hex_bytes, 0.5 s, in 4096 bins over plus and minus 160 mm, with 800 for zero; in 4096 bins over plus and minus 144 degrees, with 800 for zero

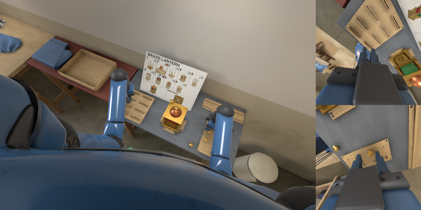R 316 844 276, -2 100 1, 62 1 79, 42. L -179 759 419, 0 100 0, 98 0 17, 13. Base. Camera 948, 0 89 45, 100 0 0

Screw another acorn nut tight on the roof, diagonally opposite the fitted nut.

6E18309937FD7F279C8DB800800800800800800DBD800800800
